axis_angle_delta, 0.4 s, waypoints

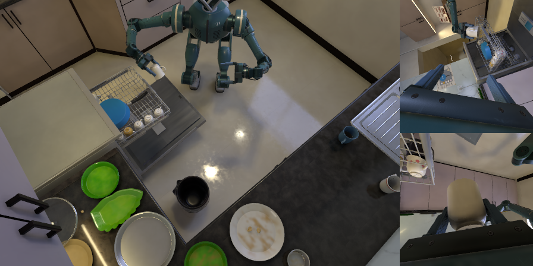R 435 -303 770, 33 80 -50, -94 26 -19, 73. L 501 130 893, 5 -99 -10, 53 12 -84, 98. Base. Camera 1514 117 2158, -43 -5 -90, -12 99 0

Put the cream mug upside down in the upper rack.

right position: -1.7 -13.9 -3.5; rotation: -0.76 0.58 -0.28 28.6; gripper: 6.3
left position: 0.0 0.0 0.0
base: 0.0 0.0 0.0
